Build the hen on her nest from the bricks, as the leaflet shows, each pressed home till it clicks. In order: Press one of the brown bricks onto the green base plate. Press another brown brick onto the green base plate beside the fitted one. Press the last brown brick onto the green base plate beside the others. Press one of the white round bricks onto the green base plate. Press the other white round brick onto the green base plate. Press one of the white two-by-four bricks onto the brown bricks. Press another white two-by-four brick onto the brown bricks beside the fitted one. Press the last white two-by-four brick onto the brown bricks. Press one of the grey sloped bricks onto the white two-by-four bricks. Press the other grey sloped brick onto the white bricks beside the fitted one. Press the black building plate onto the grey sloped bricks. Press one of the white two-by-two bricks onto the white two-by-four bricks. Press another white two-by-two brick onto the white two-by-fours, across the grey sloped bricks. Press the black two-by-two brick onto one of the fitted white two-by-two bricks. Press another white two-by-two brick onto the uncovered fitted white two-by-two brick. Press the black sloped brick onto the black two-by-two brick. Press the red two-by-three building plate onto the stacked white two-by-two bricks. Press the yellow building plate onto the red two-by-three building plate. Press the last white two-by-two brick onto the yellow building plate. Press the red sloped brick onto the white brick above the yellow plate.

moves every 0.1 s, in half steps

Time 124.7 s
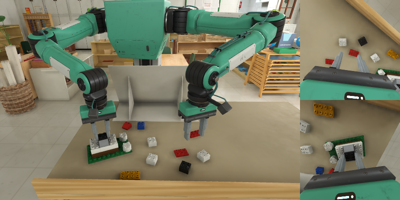C527 R456602375500600500407500464039e388529437 L537595365500600500407500463046e607514422

hold
L499494504
R499490506
R497470506500504500500
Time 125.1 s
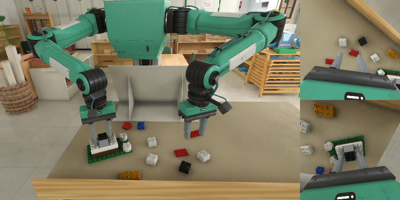C527 R456601375500600500407500464042e388529437 L537594365500600500407500463046e607514422

R493450511500512500500e488468498
R482448530500522502500e469470508
R469458552500532502504e451482518
R462474564500536500500e440490527
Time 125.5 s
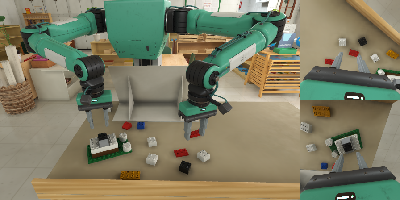C527 R452592381499600500402499479042e380523439 L537594365500600500407500463046e607514422

R459486567500536500500e438490530 L500500502
R461496568500536500500 L512514502500494500500
R461500568502536500500 L526528499500486500500
R461500568502536500500 L534538498498484500500
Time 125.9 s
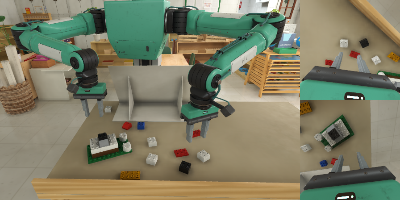C527 R444590395500600500400500506046e367521447 L540597365500600500409500458046e608515423

R459502569500538500500 L536542501498484500500
R459502569500536500500 L532536500500484500500
R459502569502536500500 L526528501500484500500e502506502
R459502567502536500500 L512514502
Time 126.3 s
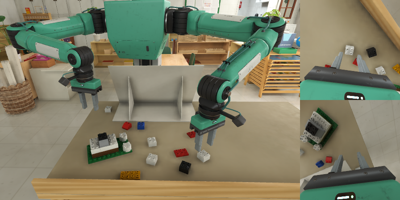C527 R436591408500600499405500530046e355522456 L547605365500600500414500449046e611518426

R461504568500536500500
R461504570500536500500
R461506566502536500500
R464512560502534500500
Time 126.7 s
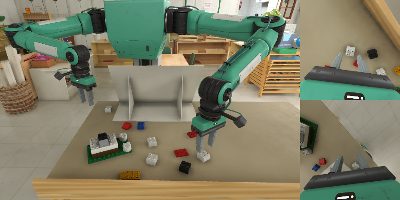C527 R427592424500600500419500558046e345523467 L548606365500600500415500447046e611518426

R472516549500530500500
R484510528500518500500
R495502511
hold
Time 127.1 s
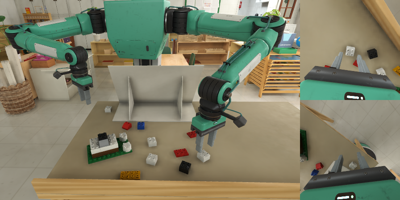C527 R423594430500600500428500569046e341525473 L548606365500600500415500447046e611518426

hold
R500498502500500500500
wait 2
L500514500
L500530500
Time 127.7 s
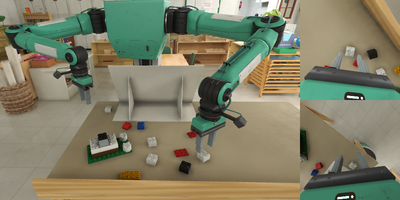C527 R423594431500600500428500569046e341525473 L548608365500600500415500447046e610518425

L500536502
L500530502
L500522502
L500514502
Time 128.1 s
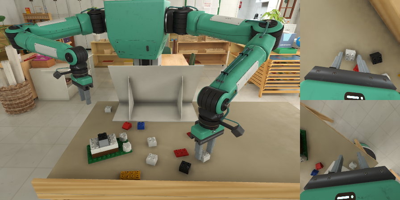C527 R423594430500600500428500569046e341525473 L548615364500600500415500447046e609521424

L500506502
hold
hold
L500496502500500500471
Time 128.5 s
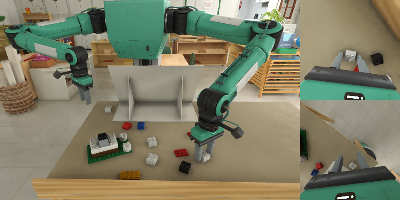C527 R423594430500600500428500569046e341525473 L548616364500600500415500447046e609522424

hold
hold
hold
hold
hold
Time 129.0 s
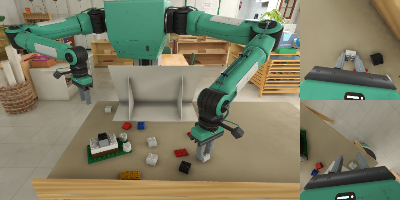C527 R423594430500600500428500569046e341525473 L548616364500600500415500447030e609522424

L488478502500506500500
L473460505500514500500
L453458506500524500500
R498500502 L437468506500530500500e467488472
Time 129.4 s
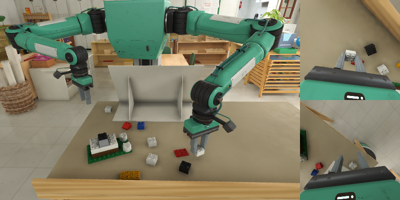C527 R423594431500600500428500569046e341525473 L542610365500600500410500456030e607520423

L431476505500534500500e456490464
L427478507500536500500
R500498502 L428482509500536500500
L429482507500536500500
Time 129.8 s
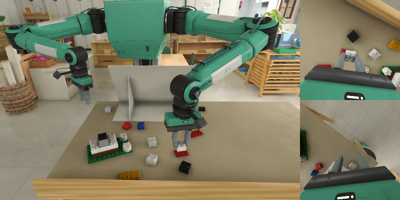C527 R423594430500600500428500569046e341525473 L525605366500600500401500484030e599519416

L429482507500534500500
L427482507500534500500
L427482507498536500500e447496471
L429484507498536500500e443490471
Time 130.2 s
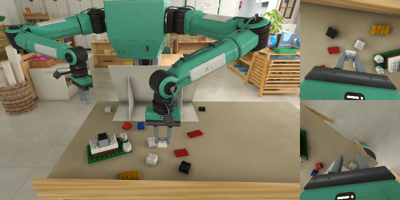C527 R423594430500600500428500569046e341525473 L509601367500600500401500511030e588518410

L429484507500534500500
L427482507500534502500
L429482507500536502500
L431484507500536500500
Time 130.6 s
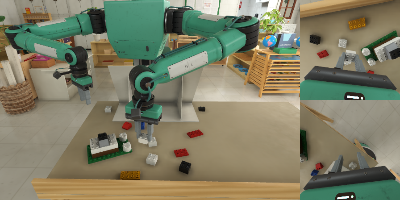C527 R423594430500600500428500569046e341525473 L495598368500600500406500534030e577517405

L429482507500534500500
L429482505500534500500e434494481
L429482507498536500500e434490483
L429482507498536500500
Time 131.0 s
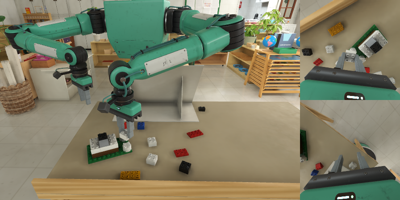C527 R422594430500600500428500569046e341525473 L477595369500600500421500561030e563516401

L429484507500534500500
L429484507500534500500
L429486507500536500500
L429490505498536502500
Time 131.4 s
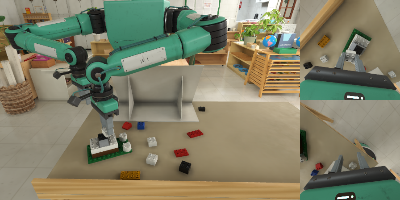C527 R422594430500600500428500569046e341525473 L463592370500600500437500578030e549516399

L429498505498534502500e430506499
L433508505500534500500e429508503
L453522506500528500500e441516503
L473532505500522502500
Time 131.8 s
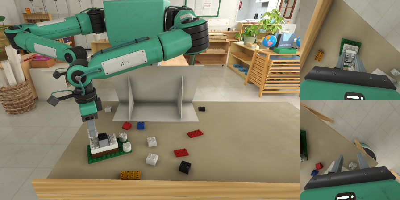C527 R422595431500600500428500569046e341525473 L448595371500600500459500591030e535518399

L492522503500512502500
L500504500
hold
hold
hold
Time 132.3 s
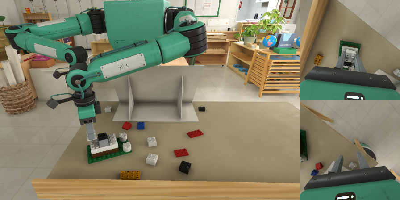C527 R422594431500600500428500569046e341525473 L447597371500600500463500593030e534520400

hold
L504498501
L506498501
hold
hold
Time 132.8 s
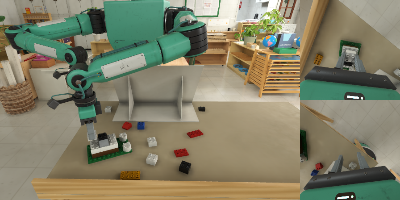C527 R422594430500600500428500569046e341525473 L448597371500600500462500593030e534520400

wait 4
L502504502
L503512504500502500500
L503518504
L504518502
